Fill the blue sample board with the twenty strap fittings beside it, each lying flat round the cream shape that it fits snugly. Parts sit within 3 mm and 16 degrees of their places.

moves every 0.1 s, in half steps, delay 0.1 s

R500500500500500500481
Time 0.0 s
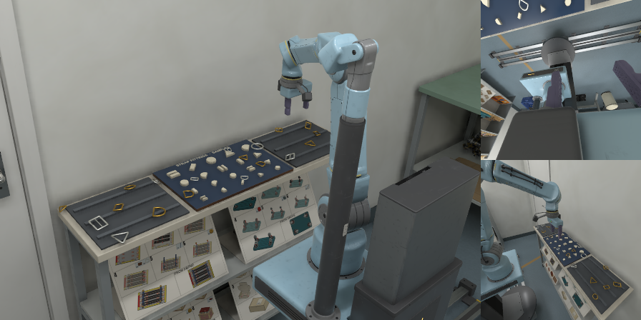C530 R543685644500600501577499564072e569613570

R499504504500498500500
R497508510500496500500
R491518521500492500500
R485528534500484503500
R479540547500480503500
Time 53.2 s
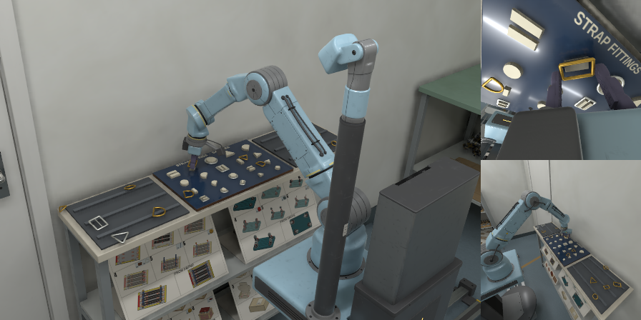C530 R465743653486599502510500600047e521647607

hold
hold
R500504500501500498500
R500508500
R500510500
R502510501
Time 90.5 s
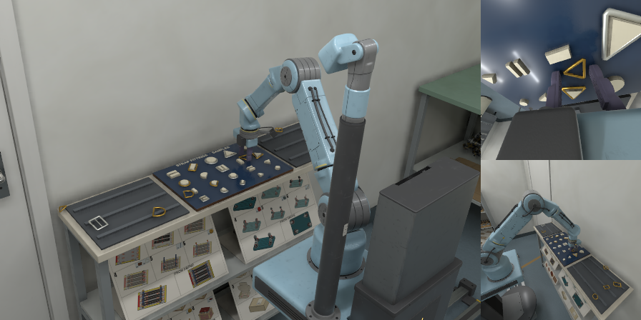C530 R513747675500600501447499585040e547644621

hold
R499500502
R500500500500500500484
hold
R500500500
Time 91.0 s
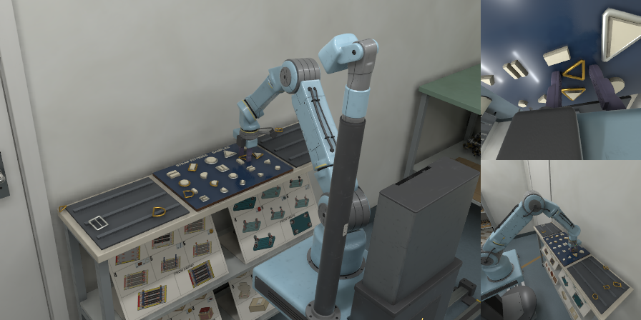C530 R513747675500600501447499585040e546644622

hold
hold
R500492500
R500484500500500500490
R506474499
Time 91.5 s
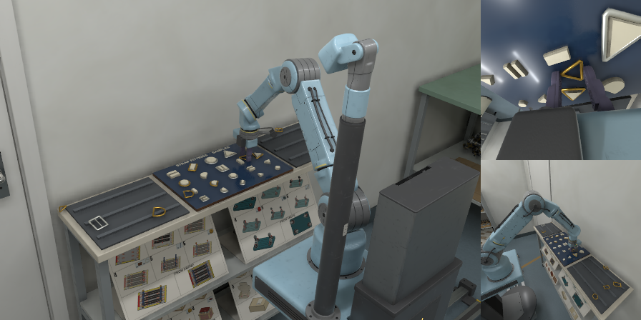C530 R513747675500600501447499585032e546644622

R513470497500498500500
R532472490500494500500e517476480
R548480483500492500500
R565492478500490500500
R573504477500488500500
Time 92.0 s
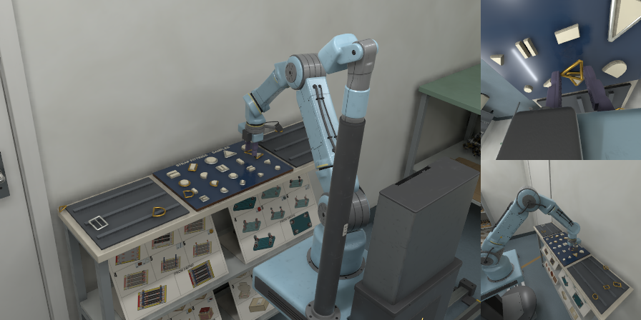C530 R518741674500600501445499583032e551638617

R565514481498490499500
R548516485498492499500
R528514492
R512510495500498500500
hold
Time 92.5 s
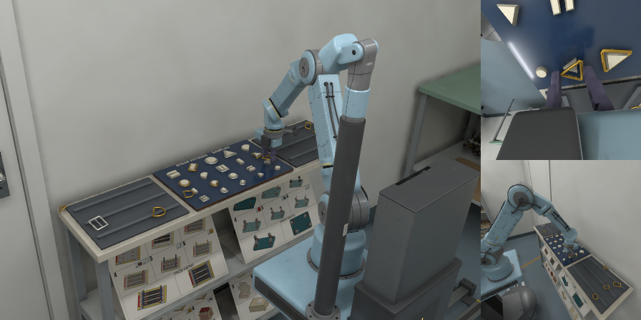C530 R534743669500600500438500578032e559635616

hold
hold
R500504503
R499508504
R500512503
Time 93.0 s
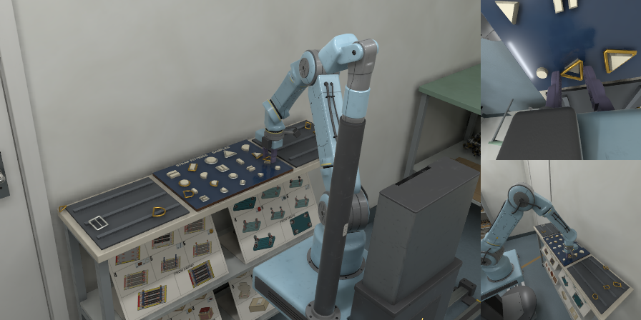C530 R535744669500600500437500578032e559636616

R500512500
R500512500
R500510500
R500508500
R500504500
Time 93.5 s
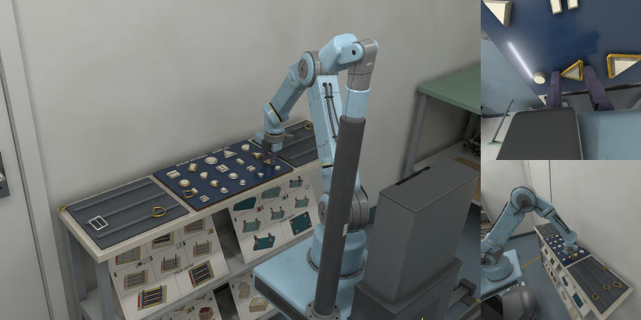C530 R535747669500600500437500578032e559637618

hold
hold
R500502500500498500510
R500502500500498500507
R500502500500500500500
hold
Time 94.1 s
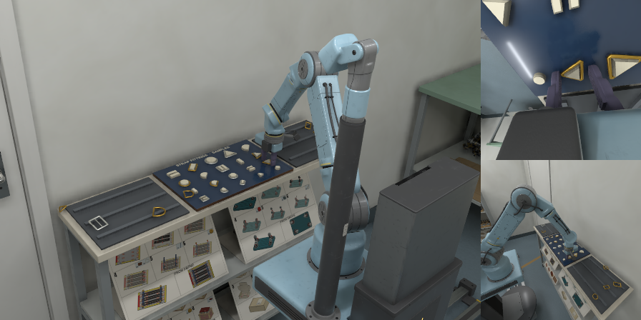C530 R535748669500600501437500577039e559637618

R501496498
R504486495
R504474498
R506464505500504500500
R513462521502508501507
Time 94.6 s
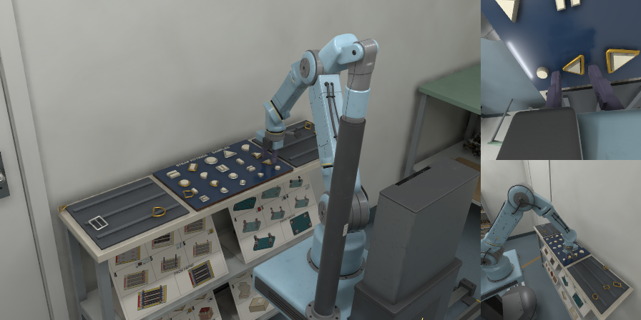C530 R535744669500600501437500578039e559636617

R524468540504514501500
R533480561506522502500
R543494577507526504500
R551500586509530505500
R551502589508532506500
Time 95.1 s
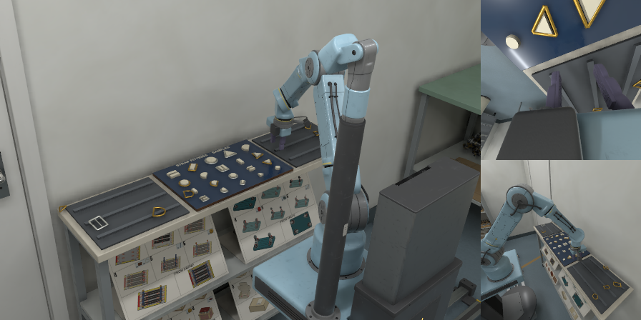C530 R544738684498600506453494588046e563636618

R551502589508532506500
R551502589508532506500
R550502590509530508500
R549502592509530508500
R551502592509532508500
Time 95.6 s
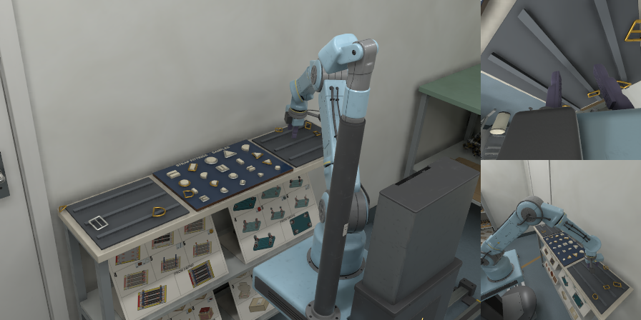C530 R558738708495599514481485597046e570646629

R551502592508532509500
R550504590508530509500
R547508591506530508500
R540512577506526508500
R533516561505520507500
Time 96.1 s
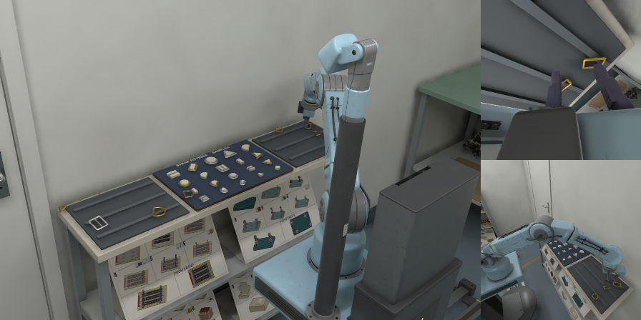C530 R570739730492597521509479597046e576664642

R521514541503514505500
R511512522
R505506507502502501500
hold
hold
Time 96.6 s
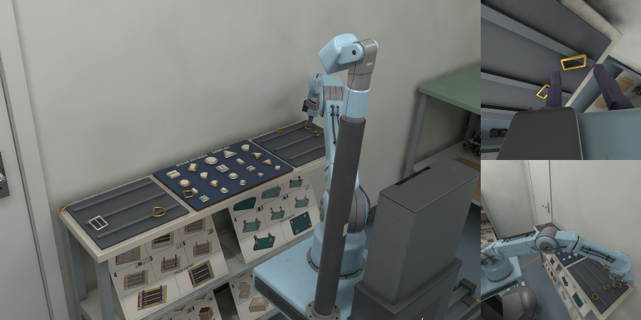C530 R575742740491596525520477595046e579676648

hold
R496510502
R495518503500500497500
R493522505
R496518505
R499516504
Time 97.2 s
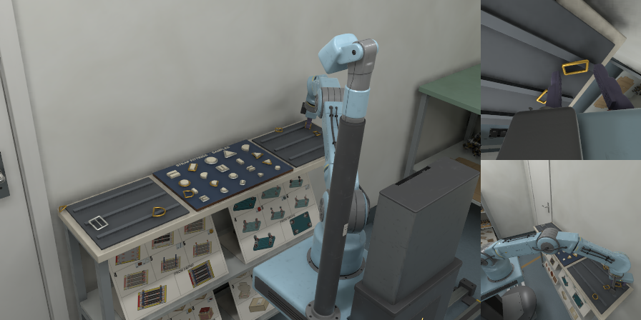C530 R574745740492597525520477595046e577678648

R499510504
R497504503
R500500503
hold
hold
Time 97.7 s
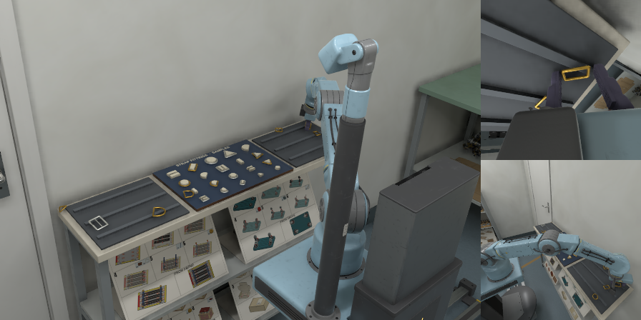C530 R574747741492597525520477595046e577680649

R500500500500500500486
hold
hold
hold
hold
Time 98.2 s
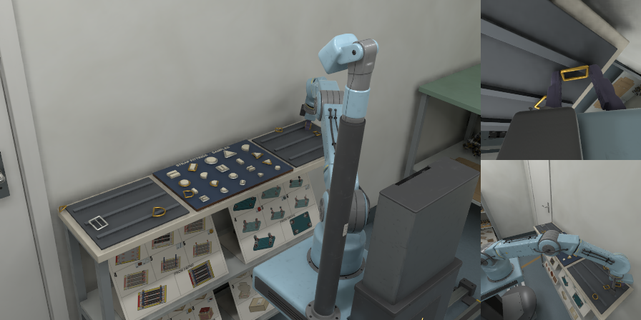C530 R574747742492597525520477595040e577680649

R500492500
R500484500500500500490
R495472496
R489468488500496497500
R474468471499490494500
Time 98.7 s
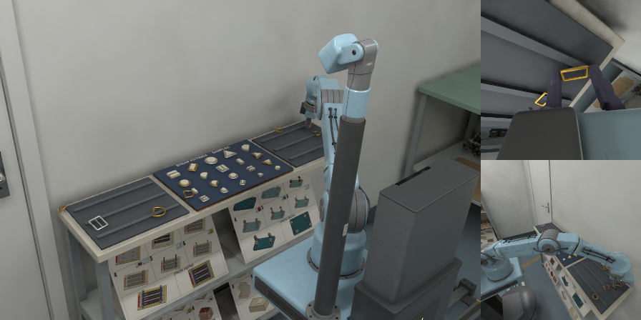C530 R574745741492597525520477595039e577678649

R460476451498486493500
R443486435498480490500
R434494423496476489500e453426456
R430498419495474488500
R429498416495474488500
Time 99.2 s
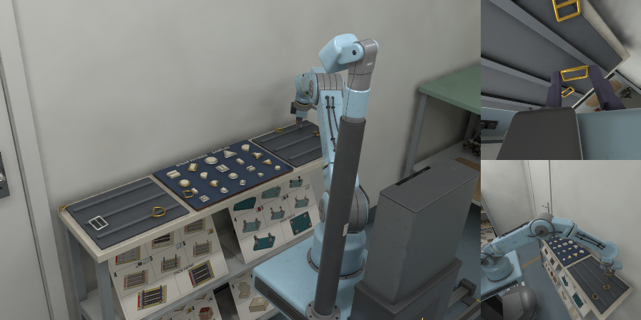C530 R561739727496597522503478597039e569660640

R428500415495474488500
R428498417495474488500
R428498417493472489500
R430498419493472489500
R428498420493474489500
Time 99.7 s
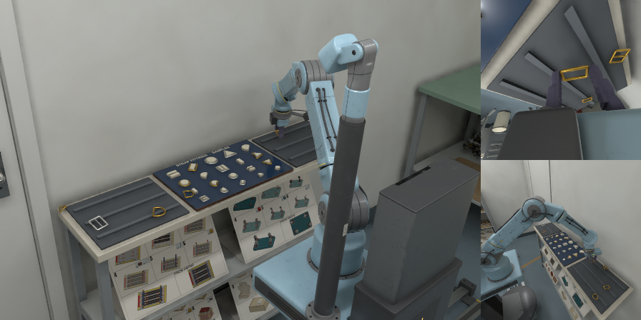C530 R544739707501598518479482596039e557647628

R425498418493474489500
R428498420492474491500
R428500420492474491500
R428504420492472491500
R433510424494474492500
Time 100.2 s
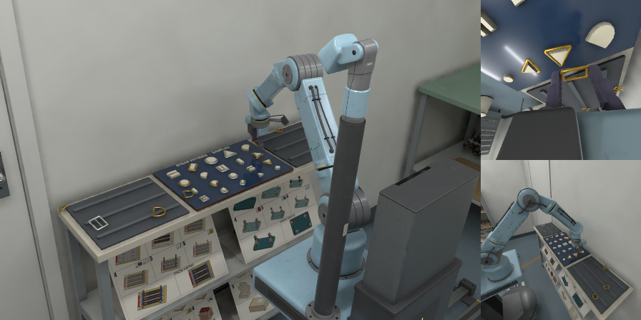C530 R522738682507599513452492587039e546640617

R446518440495480493500
R460522454495486493500
R478520474495492496500
R489514488
hold
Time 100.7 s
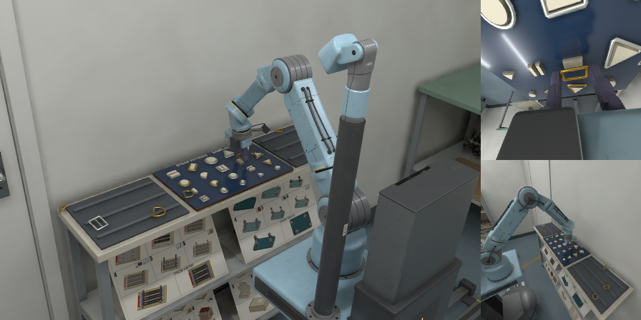C530 R509743668512599509438500578039e538639612

R498502499
R500500500
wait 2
R500504500500498503500
R499508502
R500510500
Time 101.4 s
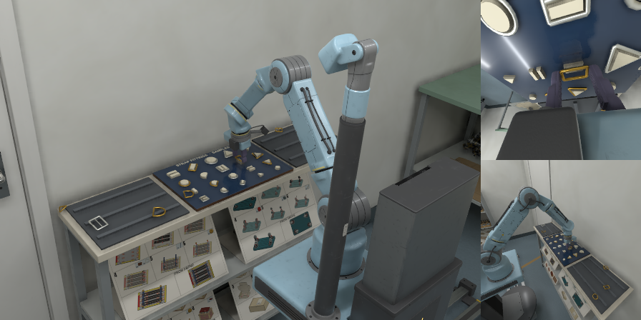C530 R509744667511599509437499578039e538640612

R500510500
R500510500
R500510500
R500508500
R500504500
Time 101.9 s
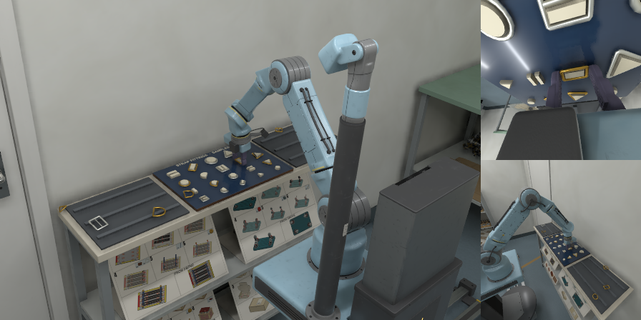C530 R509747667510599509437499577039e538641614

R500502500
hold
hold
R500500500500500500510
R500500500500500500506
hold
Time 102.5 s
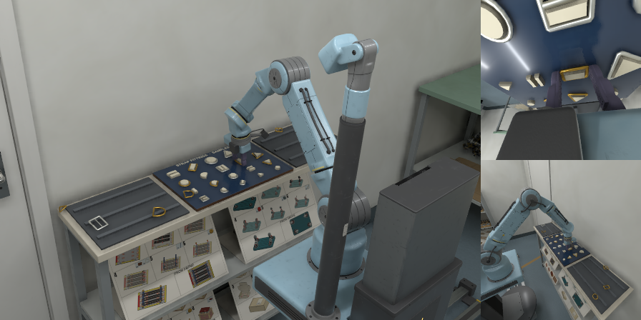C530 R509747667510599510437499578042e538641614

hold
R501496498
R503488497
R504476498
R507466501499502502500
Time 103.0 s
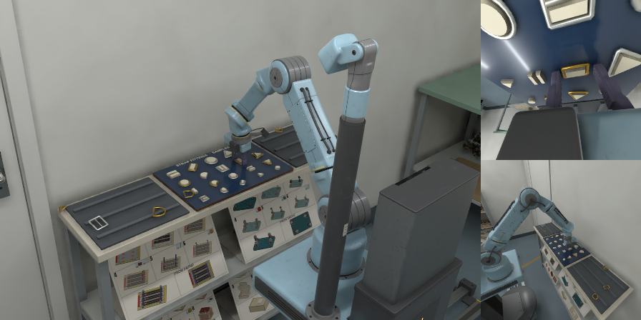C530 R509745667510599510437499577046e538640613

R518464510502508504487
R534470515503516505500
R552480522505524507500
R565492528507530511500
R573500534507534514500
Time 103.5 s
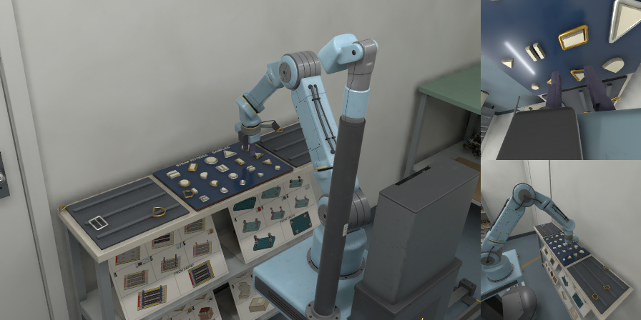C530 R516738670507599511446495584033e544636611

R576502534507536514500e535494508
R576500534505536512500
R574500533505536512500
R576502537506536515500
R576502537504536517500
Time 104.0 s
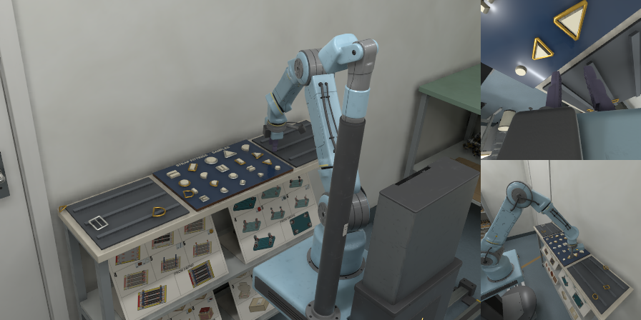C530 R539738680498599516481484597033e555634613

R574500535503534515500
R576500537503534515500
R577500535501534514500
R576500537501534514500
R578498538502536517500
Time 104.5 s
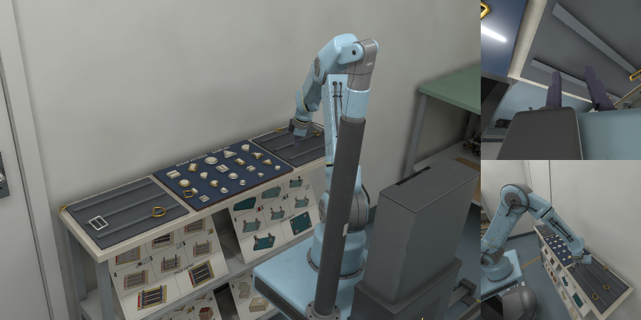C530 R559738690490597520516481597033e569635618

R578500538502536517500
R578500538502534517500
R576498537499534517500
R579502536499534517500
R576506537499532517500
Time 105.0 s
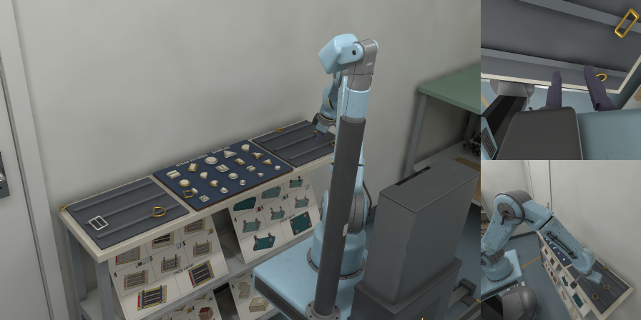C530 R580738700482595525549487586033e584640623

R567512532499528514500
R554516526498522512500
R533516517498514509500
R516514508
R505508504502502501500
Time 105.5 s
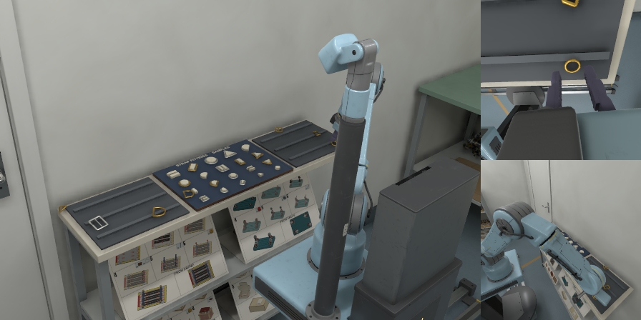C530 R595742707477593528567495574033e595647627

hold
hold
hold
R499508502500502500500
R499516502500504500500
R497520503
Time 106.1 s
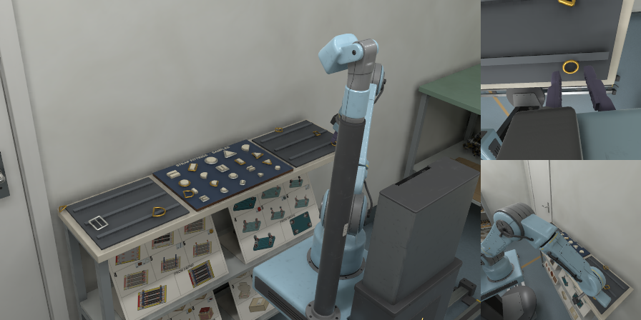C530 R595743708477593529568494573033e596648628

R496518505
R496512505
R497508503
hold
R500502503
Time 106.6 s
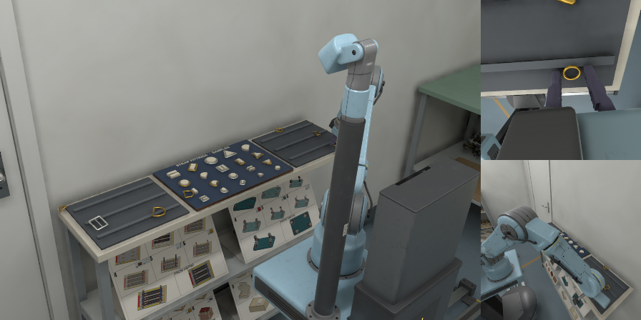C530 R594747708477593529568494573033e596650630

R502500501500500500486
hold
hold
hold
hold
